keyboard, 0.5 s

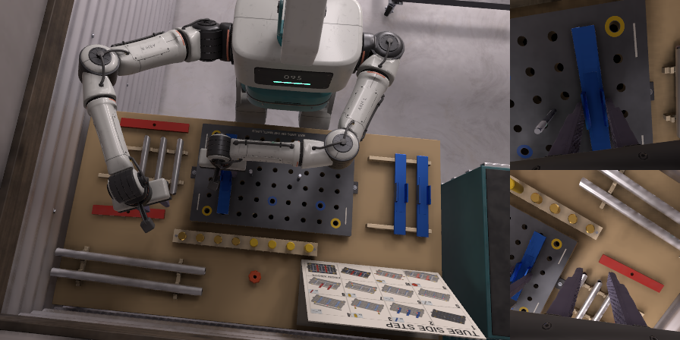R -275 1094 173, 0 100 0, -97 0 -26, 43. L -95 1234 299, 0 100 1, -100 0 10, 36. Base. Camera 2110, -1 97 24, 100 1 0

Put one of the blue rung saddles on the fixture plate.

L> f5 z20
